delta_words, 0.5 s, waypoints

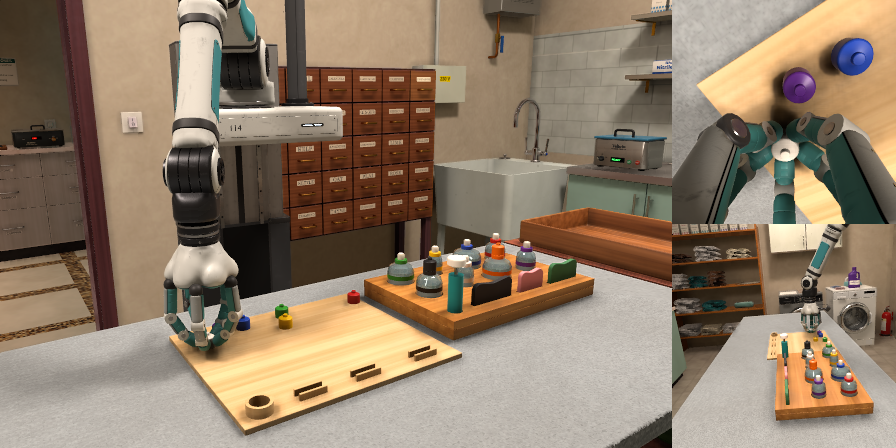R -203 353 772, 0 100 0, 62 0 -78, 19, tips 0 -16 147, 16 -5 147, 11 15 146, -11 15 147, -16 -5 146. Base. Camera 382, 0 23 97, 100 1 0

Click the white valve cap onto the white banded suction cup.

R right 22 up 87 away 10 close 15t500509495i488504493m493490495r507489494l509503495
